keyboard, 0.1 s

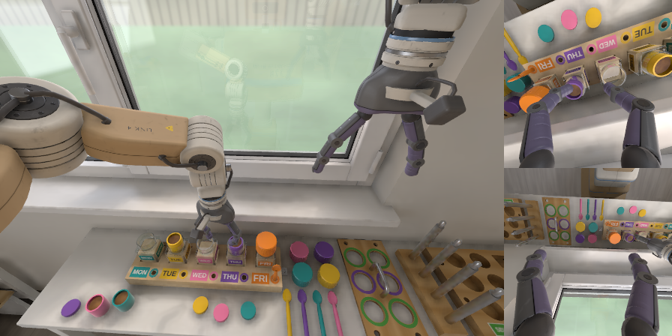R 181 200 260, 0 100 0, -100 0 5, 126, tips 0 -74 146, 0 74 147. L -86 482 315, 0 100 1, -95 -1 31, 47, tips 0 32 146, 0 -32 147. Base. Camera 645, 0 61 79, 100 0 0

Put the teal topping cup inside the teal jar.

R> a1 L> a23 f4 s8 z15
